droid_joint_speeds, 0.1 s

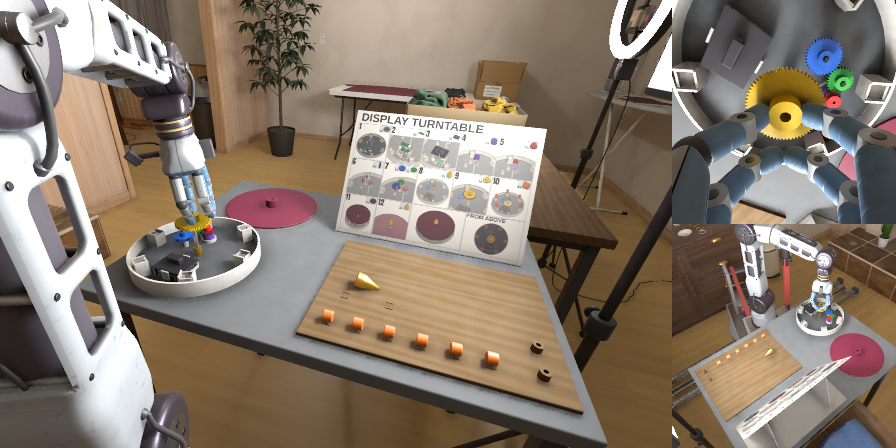R joints -41 -7 110 -7 75 -7, 595 221 868, 10 -8 -99, 65 76 0, 19, tips 19 -16 147, 18 19 147, -18 7 144, -18 -8 144. Torso joints 62. Base. Camera 246 -306 1168, 75 47 -48, 55 -83 5

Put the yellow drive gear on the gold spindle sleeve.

[0.00, 0.00, 0.05, 0.00, -0.05, 0.00, 0.96, 0.000, 0.000, 0.000, 0.000, 0.000, 0.000, 0.000, 0.000, 0.000, 0.000, 0.000, 0.000, 0.000, 0.000, 0.000, 0.00]
